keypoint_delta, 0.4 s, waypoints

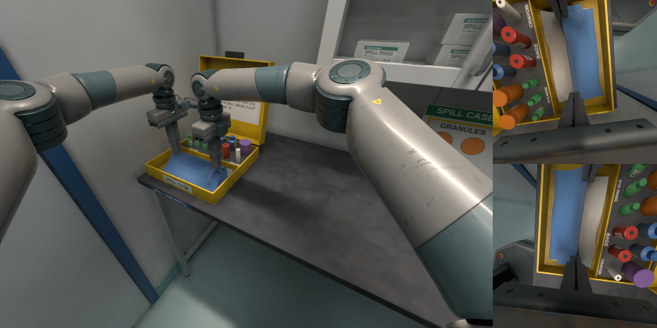R -100 400 542, 0 100 0, 50 0 87, 2. L -261 399 633, 0 100 0, -50 0 -87, 2. Base. Head -2 36. Camera 478, 0 59 81, 100 0 0

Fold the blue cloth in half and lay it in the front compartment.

R511522519503501505499501497 L511523520502500504498500497 B500500500
